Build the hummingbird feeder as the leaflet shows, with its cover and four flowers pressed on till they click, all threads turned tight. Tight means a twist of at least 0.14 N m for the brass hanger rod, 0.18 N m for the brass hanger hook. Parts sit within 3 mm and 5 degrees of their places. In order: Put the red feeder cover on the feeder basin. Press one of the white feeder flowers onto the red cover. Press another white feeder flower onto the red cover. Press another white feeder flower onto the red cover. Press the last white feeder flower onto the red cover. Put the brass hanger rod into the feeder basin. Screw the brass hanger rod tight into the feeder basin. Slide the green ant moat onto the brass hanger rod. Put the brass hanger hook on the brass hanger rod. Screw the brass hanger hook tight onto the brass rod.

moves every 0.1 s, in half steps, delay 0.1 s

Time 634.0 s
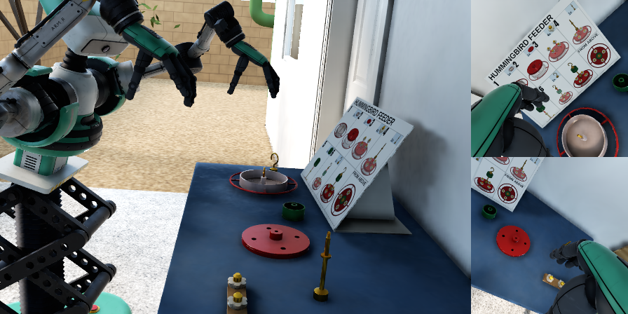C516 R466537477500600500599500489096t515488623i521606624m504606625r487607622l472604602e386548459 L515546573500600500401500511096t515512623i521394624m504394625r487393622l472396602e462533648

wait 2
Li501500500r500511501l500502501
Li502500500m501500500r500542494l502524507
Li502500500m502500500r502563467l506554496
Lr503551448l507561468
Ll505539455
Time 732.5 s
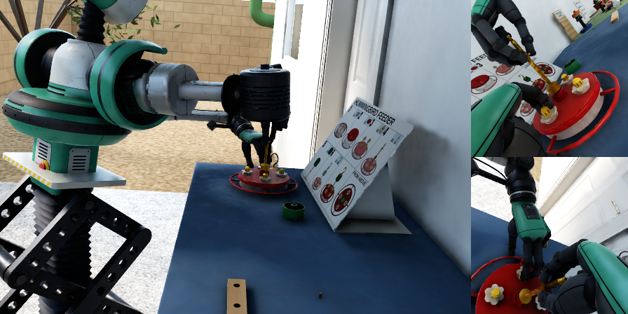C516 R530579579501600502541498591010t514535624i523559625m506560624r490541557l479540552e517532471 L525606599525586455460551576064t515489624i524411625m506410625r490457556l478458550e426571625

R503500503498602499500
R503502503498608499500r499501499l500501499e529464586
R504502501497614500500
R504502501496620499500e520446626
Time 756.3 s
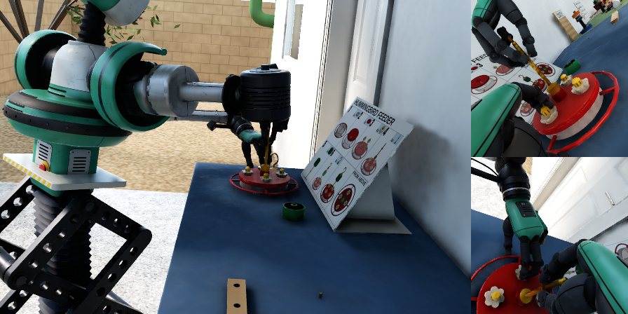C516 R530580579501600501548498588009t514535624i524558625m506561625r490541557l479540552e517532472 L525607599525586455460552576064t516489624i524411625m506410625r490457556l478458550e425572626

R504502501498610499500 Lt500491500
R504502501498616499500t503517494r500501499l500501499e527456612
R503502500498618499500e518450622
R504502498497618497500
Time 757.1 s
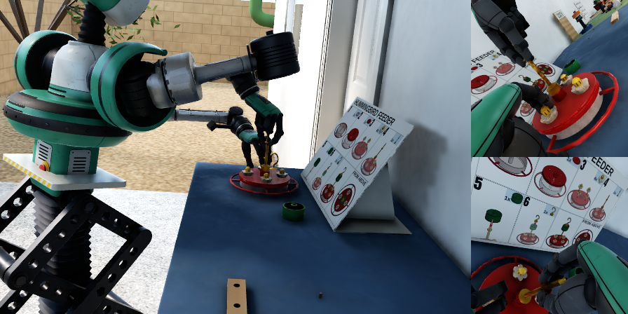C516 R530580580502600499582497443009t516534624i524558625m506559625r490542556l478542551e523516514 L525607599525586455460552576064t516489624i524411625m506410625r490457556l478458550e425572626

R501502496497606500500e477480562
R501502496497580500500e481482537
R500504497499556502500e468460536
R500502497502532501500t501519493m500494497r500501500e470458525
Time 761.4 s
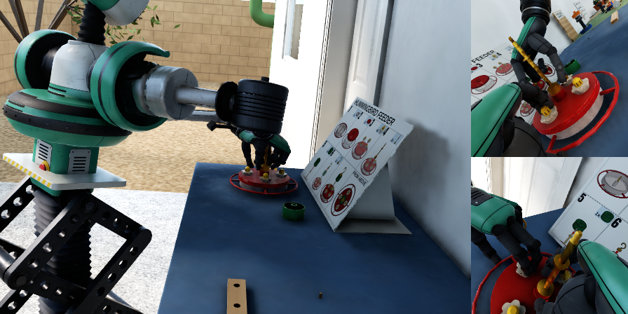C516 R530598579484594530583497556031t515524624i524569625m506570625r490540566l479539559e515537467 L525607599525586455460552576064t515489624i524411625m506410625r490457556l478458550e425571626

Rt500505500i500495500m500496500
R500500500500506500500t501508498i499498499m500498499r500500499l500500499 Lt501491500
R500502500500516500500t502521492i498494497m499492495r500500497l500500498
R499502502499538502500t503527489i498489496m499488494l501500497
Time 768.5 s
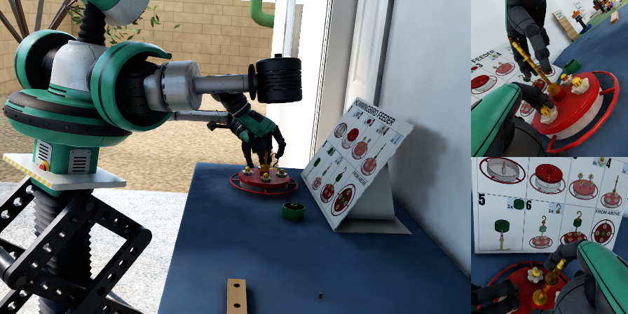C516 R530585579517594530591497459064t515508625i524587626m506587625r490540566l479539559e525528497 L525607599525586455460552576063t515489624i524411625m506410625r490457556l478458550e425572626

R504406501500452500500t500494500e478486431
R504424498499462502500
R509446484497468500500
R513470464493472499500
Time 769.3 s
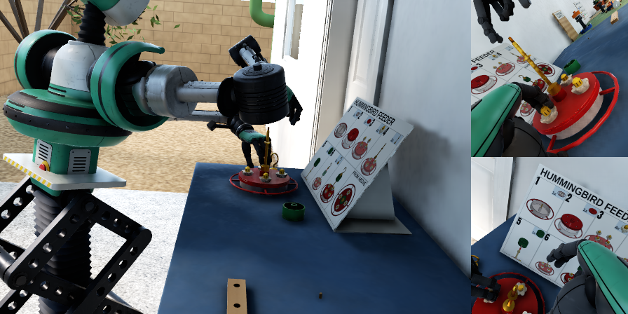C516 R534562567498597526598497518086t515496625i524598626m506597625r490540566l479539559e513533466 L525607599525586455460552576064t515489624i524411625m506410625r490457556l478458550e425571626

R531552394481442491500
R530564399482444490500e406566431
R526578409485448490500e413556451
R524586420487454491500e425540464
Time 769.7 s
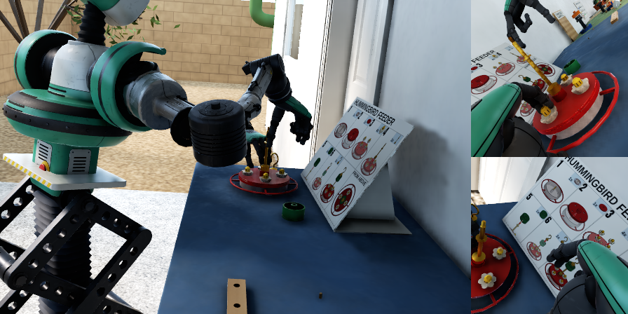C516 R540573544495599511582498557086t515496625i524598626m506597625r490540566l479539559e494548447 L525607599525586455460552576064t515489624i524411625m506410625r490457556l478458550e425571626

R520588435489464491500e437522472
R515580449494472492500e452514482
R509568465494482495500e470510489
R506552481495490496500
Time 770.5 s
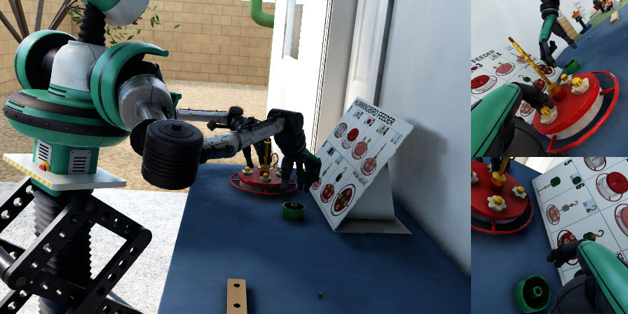C516 R544599526501600501559499581086t515496625i524598626m506597625r490540566l479539559e478555440 L525607599525586455460552576064t515489624i524411625m506410625r490457556l478458550e425572626

R502500501
hold
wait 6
R504512501t500503500i500498500m500497500
R504524501502500501500t500504500i500496500m500495500
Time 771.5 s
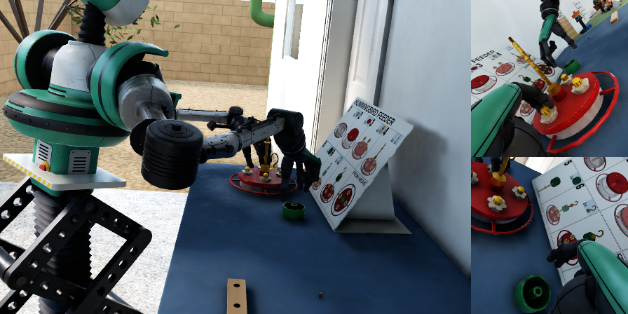C516 R544599526501600501559499581086t515496625i524598626m506597625r490540566l479539559e478555440 L525607599525586455460552576064t515489624i524411625m506410625r490457556l478458550e425572626

R504532501t500504500
R504536501t500504500i500497500m500495500e500504500
R503532500t500504500i500497500m500495500
R502524501t500504500i500497500m500495500
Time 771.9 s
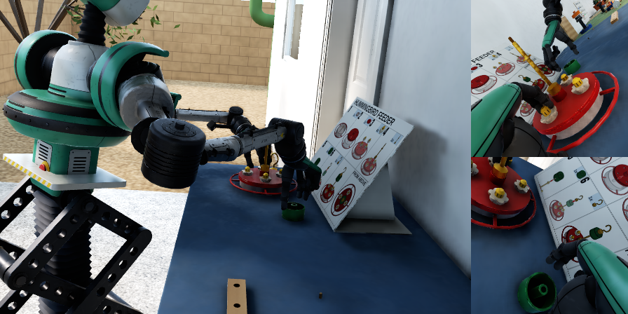C516 R545605526501600501559499581077t515501625i524593626m506592625r490540566l479539559e479555440 L525607599525586455460552576064t515489624i524411625m506410625r490457556l478458550e425572626

R500516500t500504500i500497500m500495500
R502508501t500504500i500497500m500495500
Rt500504500i500497500m500495500
Rt500504500i500497500m500495500
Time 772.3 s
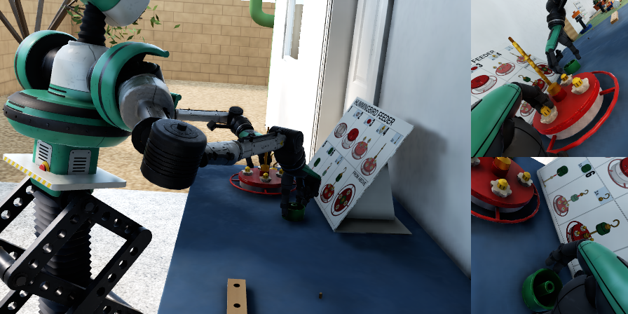C516 R545609526501600501559498581067t515506625i524589626m506586625r490540566l479539559e479555440 L525607599525586455460552576064t515489624i524411625m506410625r490457556l478458550e425572626

R500502500t500504500i500497500m500495500
Rt500504500i500497500m500495500
Rt500504500i500497500m500495500
Rt500504500i500496500m500495500
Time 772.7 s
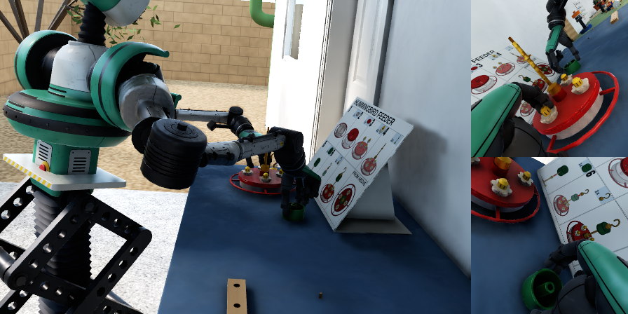C516 R545609526501600501559498581057t515510625i524586626m506580626r490540566l479539559e479555440 L525607599525586455460552576064t515489624i524411625m506410625r490457556l478458550e425572626

R502500501t500499500i500496500m501500500
Ri500496500
Ri500496500
Ri500495500
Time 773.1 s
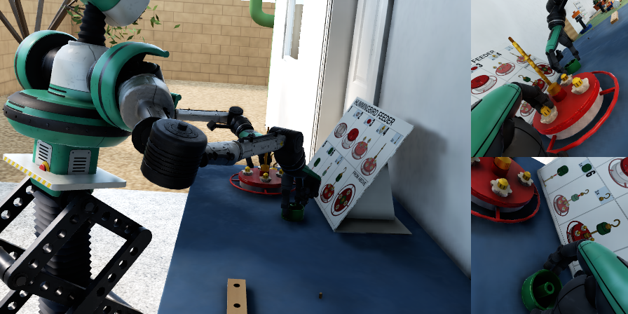C516 R545609526501600501559498581055t515510625i524581626m507579626r490540566l479539559e479555440 L525607599525586455460552576064t515489624i524411625m506410625r490457556l478458550e425572626

Ri500495500m499500500
Ri500494500
Ri500499500m500499500
Rt500506499i500498499m500497499
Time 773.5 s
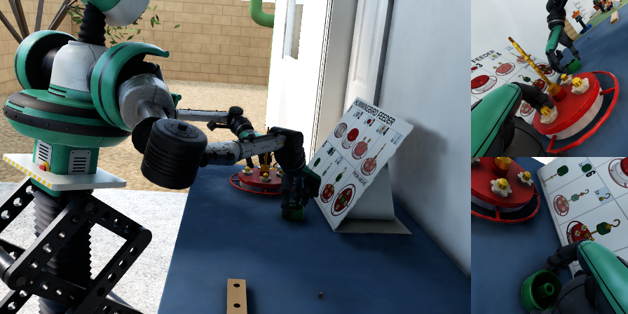C516 R545609526501600501559498581053t515509625i524576626m506579626r490540566l479539559e479555441 L525607599525586455460552576064t515489624i524411625m506410625r490457556l478458550e425572626

Rt501512499i499496499m500494499r500500497l500500498
R500496500t501515499i499493499m500494499
R502478501t501513499m500494499r500500497l501500497
R500458503t500514499i499491499m500492498r500500497
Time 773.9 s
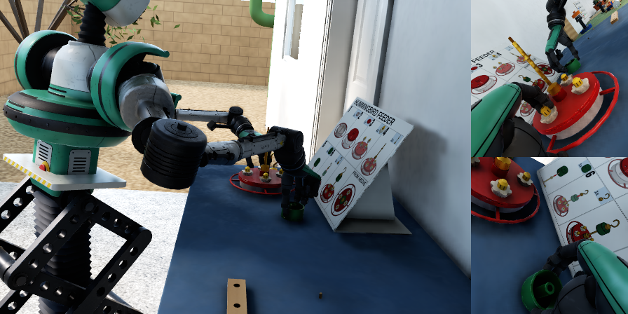C516 R545608526501600501559498581050t515512624i524576626m506577625r490540563l479539558e479555440 L525607599525586455460552576064t515489624i524411625m506410625r490457556l478458550e425572626

R498436511r500500497l501500498e507500504
R496418520r500500497l500500498e516500506
R493400529e529498512
R490390536m500494499r500500497l500500498e542486516
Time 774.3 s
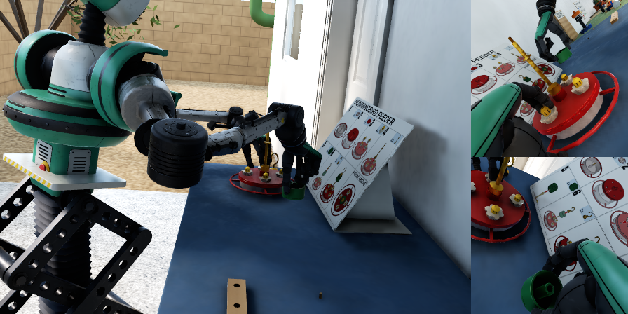C516 R544596529501600502559498581049t515511624i524575626m506576625r490540561l479540555e480554441 L525607599525586455460552576064t515489624i524411625m506410625r490457556l478458550e425572626

R489384546e558476524
R485388553t501515499r500501498l500501498e567472532
R483394565
R480402575
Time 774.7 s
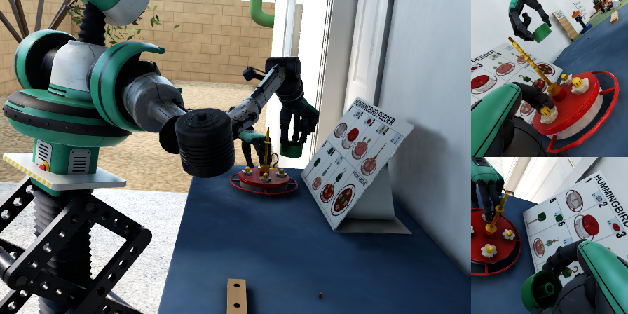C516 R541568539501600502559498581049t515511625i524575626m506576625r491540558l479540553e492550446 L525607599525586455460552576064t515489624i524411625m506410625r490457556l478458550e425571626

R475418590r499501499l500501499
R471436600
R469462608
R470490607r500502499l500501499
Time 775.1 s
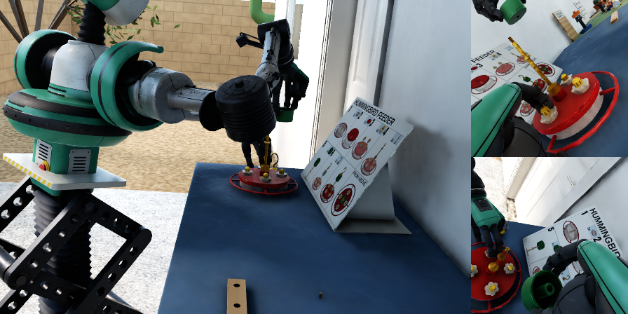C516 R536552559501600502559498581049t515511625i524575626m506576625r490541557l478541552e508537459 L525607599525586455460552576064t515489624i524411625m506410625r490457556l478458550e425571626

R474522594
R480542575
R488550548
R495546524 Lt502491499
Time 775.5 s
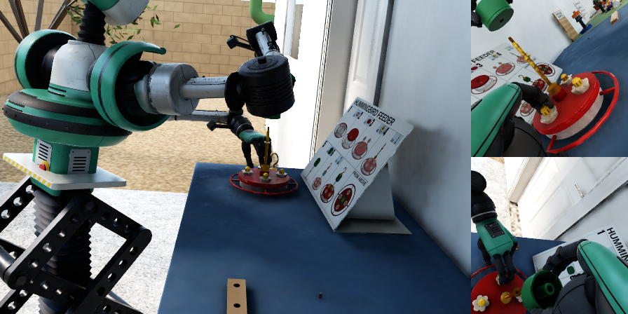C516 R531555576501600501559499581049t515511625i524575626m506576625r490543556l478542551e518528473 L525607599525586455460552576064t515489624i524411625m506410625r490457556l478458550e425571626

R499528507
R502510501
Lt501491500
hold
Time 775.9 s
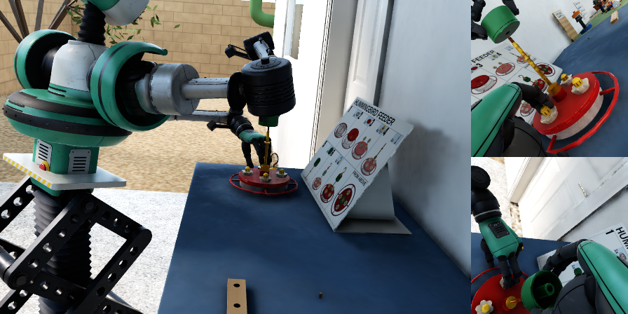C516 R530561580501600502559498581049t515511625i524575626m506576625r490543556l478542551e519529475 L525607599525586455460552576064t516489624i524411625m506410625r490457556l478458550e425571626

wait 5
Rt502515498
hold
hold
hold
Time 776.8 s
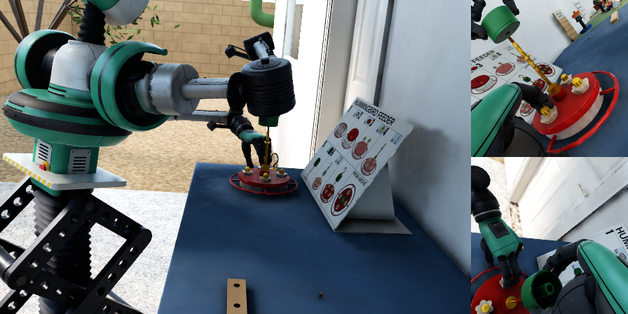C516 R530561580501600502559498581049t515512624i524575626m506576625r490543556l478542551e518529475 L525607599525586455460552576064t516489624i524411625m506410625r490457556l478458550e425571626

hold
Lt500491499
hold
hold
hold
hold
Lt501491500
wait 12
Rt500514498
hold
R502502501
R505504504497498500500e499490504
R506508505496498499500
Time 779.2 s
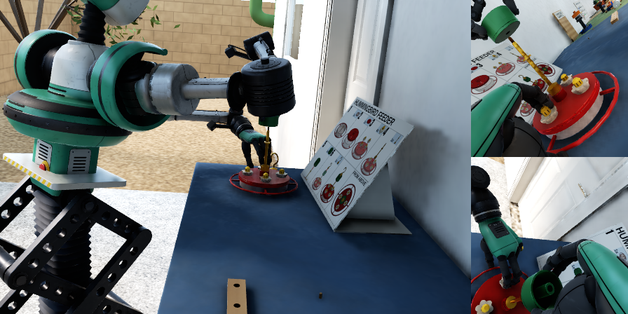C516 R530561580501600502559498581049t515511624i524575626m506576625r490543556l478542551e518529475 L525607599525586455460552576064t515489624i524411625m506410625r490457556l478458550e425571626

R503508505498500499500
R502512501
R500512500
R500512500
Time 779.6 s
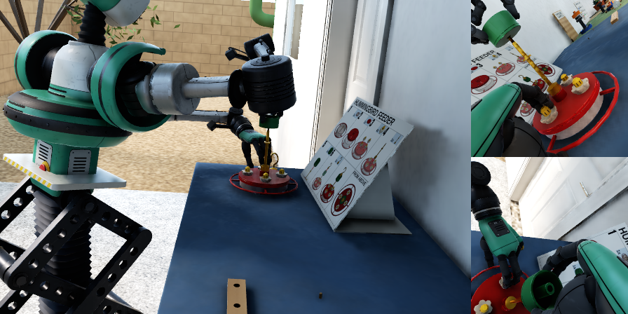C516 R530563580502600500558499581049t515511624i524575626m506576625r490543556l478542551e519528476 L525607599525586455460552576064t515489624i524411625m506410625r490457556l478458550e425572626

R502512501 Li497510500
R502512501
R500512500 Li497509500
R500512500
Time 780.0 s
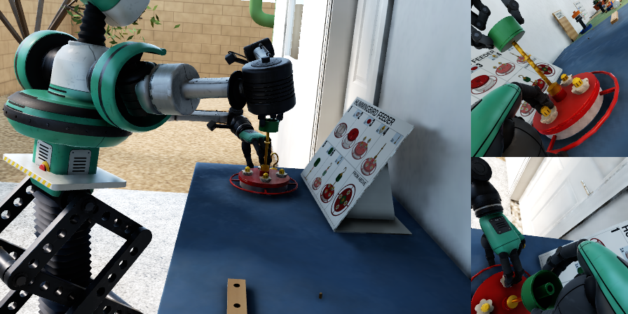C516 R530566580502600500559499581049t515511624i524575626m506576625r490543556l478542551e519529476 L525607599525586455460552576064t515489624i524411625m506410625r490457556l478458550e425572626

R502512501
R503512500
R501512498 Li498509500
R500512500
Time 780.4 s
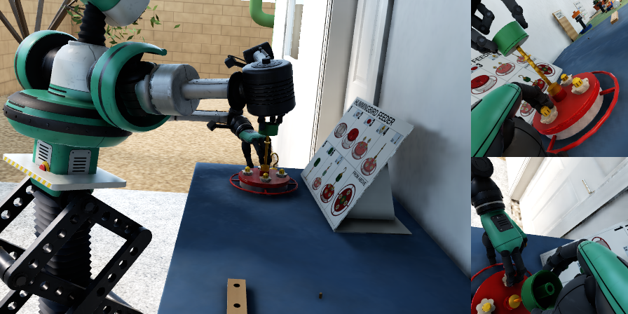C516 R530568580502600500558499581049t515512624i524575626m506576625r490543556l478542551e519529475 L525607599525586455460552576064t515489624i524411625m506410625r490457556l478458550e425572626

R500512500
R502512501
R503512500
R500512500
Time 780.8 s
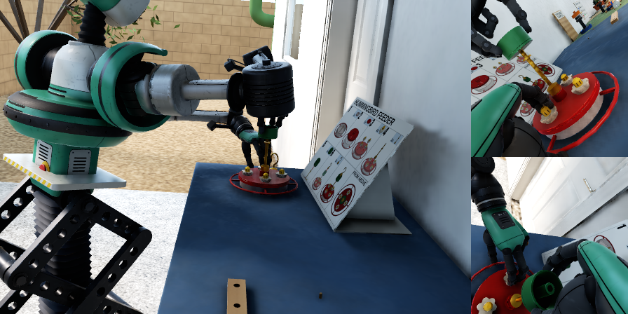C516 R530570580502600500558499581049t515512624i524575626m506576625r490543556l478542551e519530475 L525607599525586455460552576064t515489624i524411625m506410625r490457556l478458550e425572626

R500512500
R500512500t501514499i500492499m499493498
R500510500
R500508500
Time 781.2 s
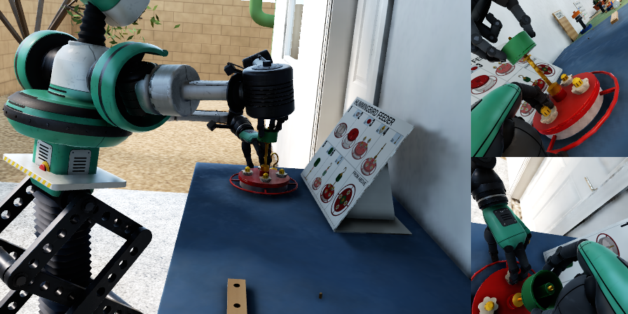C516 R530573580502600500558499581049t515512624i524575626m506576625r490543556l478542551e519531475 L525607599525586455460552576064t515489624i524411625m506410625r490457556l478458550e425572626

hold
hold
hold
hold
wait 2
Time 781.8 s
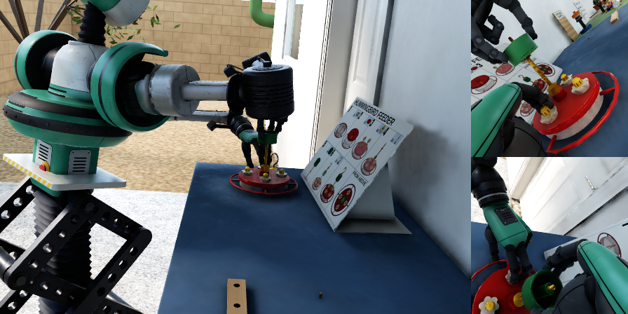C516 R530574580502600500558499581049t515512624i524575626m506576625r490543556l478542551e519531475 L525607599525586455460552576064t515489624i524411625m506410625r490457556l478458550e425572626

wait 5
Rt501509500i499495499m500496499
R503500500t500501500i500499500m500499500
Rt500499500i500501500m500501500
Rt500499500i500502500m500502500
Rt500498500i500502500m500502500
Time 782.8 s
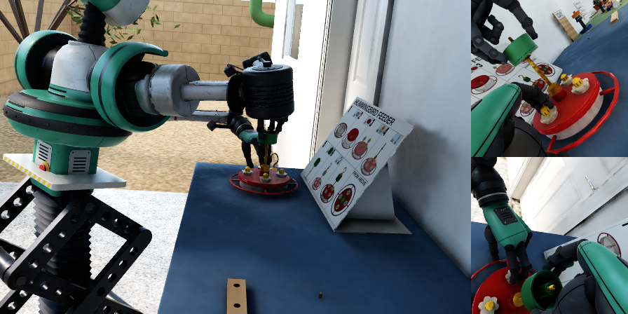C516 R530574580502600500558499581052t515510624i524576626m506577625r490543556l478542551e519531475 L525607599525586455460552576064t515489624i524411625m506410625r490457556l478458550e425572626

Rt500498500i500502500m500502500
Rt500494500i500509500m500508500r500499502l500499502
Rt500496500i500510500m500508500r500499504l500499503
Rt500498500r500497505l501498506
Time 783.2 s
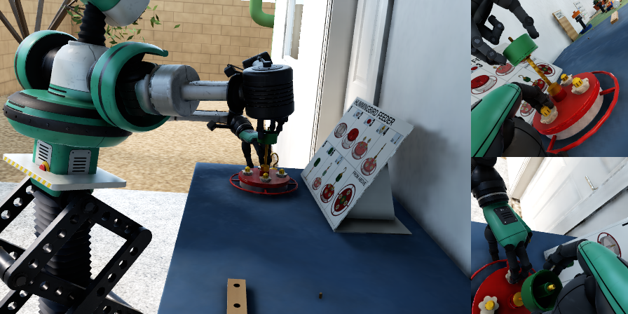C516 R530574580502600500558499581062t515506624i524583626m506583625r490542557l478542552e519531475 L525607599525586455460552576064t515489624i524411625m506410625r490457556l478458550e425572626

Rt500501500r500499506l500499503
Rl501498503
Rr500501503l501499503
R500494500i499500500r500500502l501499503
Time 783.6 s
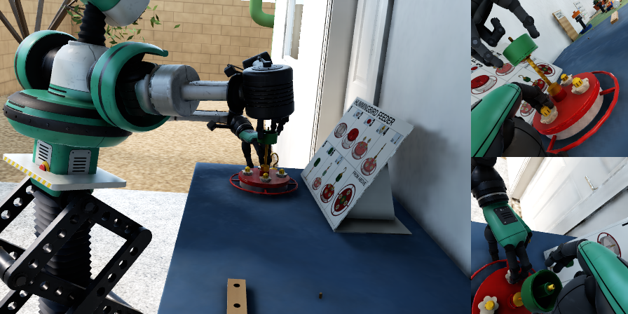C516 R530574580502600500558499581066t515506624i524588626m506587625r490541563l478540556e519531475 L525607599525586455460552576064t515489624i524411625m506410625r490457556l478458550e425572626

R502476501r500500502
R502458501l500500501
R502446504r500499501
R505442515500498500500
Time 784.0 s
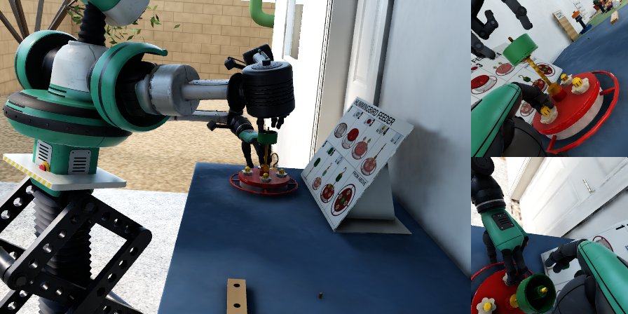C516 R530568580502600500558499581066t515506624i523588626m506587625r490541566l479539559e519530475 L525607599525586455460552576064t515489624i524411625m506410625r490457556l478458550e425572626

R511450539500492500500
R523468562500486500500e515466553 Li497509500
R538490581502478501500
R548516587503470500500
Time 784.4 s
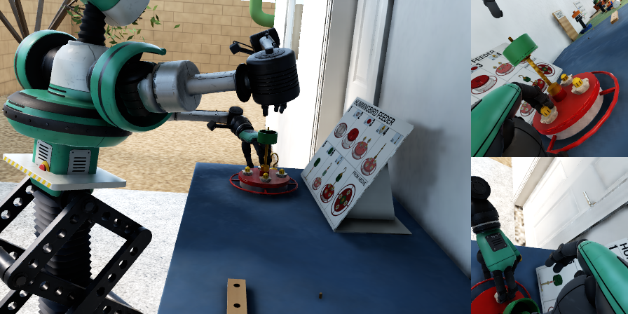C516 R534559590502600500552499585066t515506624i523588626m506587625r490540566l479539559e521525483 L525607599525586455460552576064t515489624i524411625m506410625r490457556l478458550e425572626

R548548585503460500500
R536574577504452501500
R516594570504444501500
R500602561504444501500
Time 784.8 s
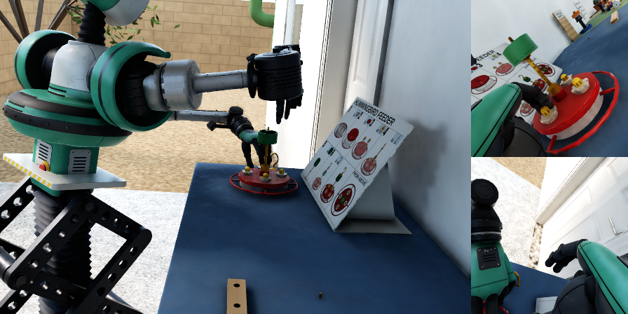C516 R542567605500600501528499596066t515506624i523588626m506587625r490540566l479539559e525526498 L525607599525586455460552576064t515489624i524411625m506410625r490457556l478458550e425572626

R489598549506450500500e506542553
R487586536504460498500
R492568522503474500500
R494550510502484501500
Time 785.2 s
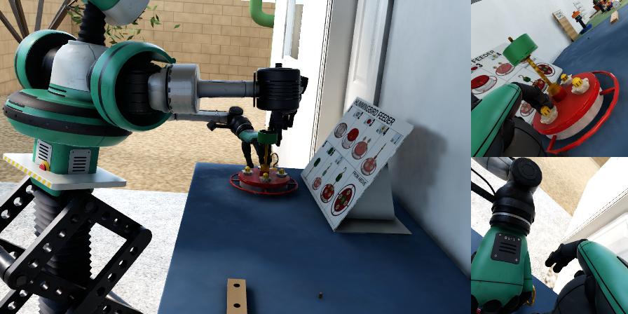C516 R540587616500600503491497600066t515506624i523588626m506587625r490540566l479539559e526534510 L525607599525586455460552576064t515489624i524411625m506410625r490457556l478458550e425571626

R496524505
R499508502
hold
hold
hold
